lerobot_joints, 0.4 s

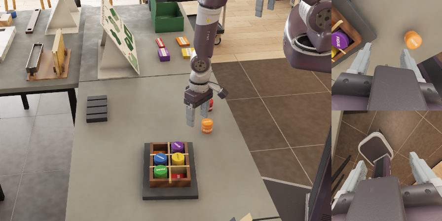R joints 36 3 33 128 -1 16 -12, 252 -328 1082, -1 0 -100, -38 -92 1, 94. L joints 16 45 36 93 -4 6 -38, 387 286 906, 1 1 -100, -43 -90 -1, 64. Torso joints 867. Base. Camera 143 1344 1707, 26 -77 -58, -95 -31 -1
{"right_j1.pos": 35.8, "right_j2.pos": 2.8, "right_j3.pos": 33.3, "right_j4.pos": 128.0, "right_j5.pos": -1.1, "right_j6.pos": 16.0, "right_j7.pos": -12.2, "right_grip.pos": 100, "left_j1.pos": 16.4, "left_j2.pos": 44.5, "left_j3.pos": 36.2, "left_j4.pos": 93.0, "left_j5.pos": -3.6, "left_j6.pos": 5.6, "left_j7.pos": -38.4, "left_grip.pos": 68, "t1.pos": 867.1, "forward.pos": 0.0, "left.pos": 0.0, "turn_left.pos": 0.0}

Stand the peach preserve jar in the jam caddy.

{"right_j1.pos": 35.7, "right_j2.pos": 2.9, "right_j3.pos": 33.3, "right_j4.pos": 128.0, "right_j5.pos": -0.9, "right_j6.pos": 16.0, "right_j7.pos": -12.3, "right_grip.pos": 100, "left_j1.pos": 5.1, "left_j2.pos": 46.6, "left_j3.pos": 38.1, "left_j4.pos": 95.8, "left_j5.pos": 2.4, "left_j6.pos": -0.8, "left_j7.pos": -33.2, "left_grip.pos": 68, "t1.pos": 867.1, "forward.pos": 0.0, "left.pos": -0.1, "turn_left.pos": 0.0}
